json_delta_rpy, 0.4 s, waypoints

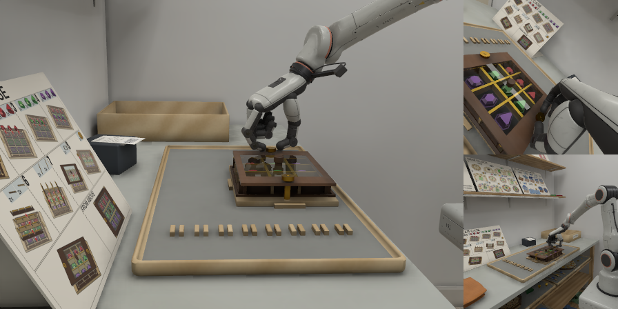R 583 -189 64, 2 0 -100, 96 26 2, 12, tips 24 43 154, 25 91 156, 9 62 105, -14 57 94, -30 56 85. Base. Camera 765 954 332, -7 -97 -23, -100 7 2

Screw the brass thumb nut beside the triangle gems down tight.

{"arm": {"position": {"x": 0.1, "y": 0.0, "z": 0.0}, "grip": 0.00, "thumb": {"thumb_x": 1.0, "thumb_y": 7.6, "thumb_z": -1.7}, "index": {"index_x": 1.2, "index_y": -9.1, "index_z": -2.4}, "middle": {"middle_x": 0.0, "middle_y": -0.1, "middle_z": -2.2}, "ring": {"ring_x": 0.0, "ring_y": 0.0, "ring_z": -2.0}, "little": {"little_x": 0.0, "little_y": 0.0, "little_z": -2.0}}, "base": {"forward": 0.0, "left": 0.1, "turn_left": 0.0}}
